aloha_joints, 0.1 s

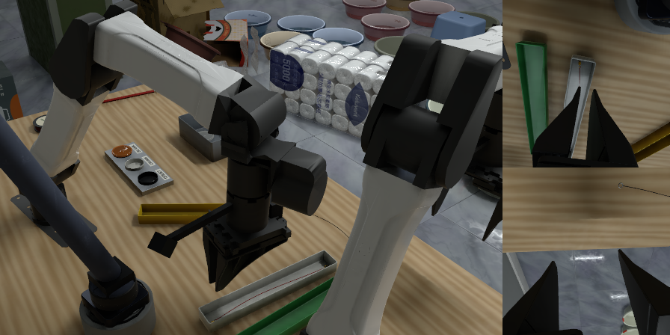R joints 0 25 74 81 89 1, 398 -294 121, 0 1 -100, 2 100 1, 75. L joints 76 34 73 76 88 62, 108 -88 69, -5 3 -100, 24 97 2, 15. Camera -242 -489 609, 60 58 -55, 69 -72 0
[1.331, 0.593, 1.269, 1.322, 1.533, 1.088, 0.20, 0.007, 0.432, 1.298, 1.412, 1.557, 0.024, 1.00]

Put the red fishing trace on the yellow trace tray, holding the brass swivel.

[1.333, 0.603, 1.307, 1.281, 1.533, 1.088, 0.20, 0.007, 0.432, 1.298, 1.412, 1.557, 0.024, 1.00]
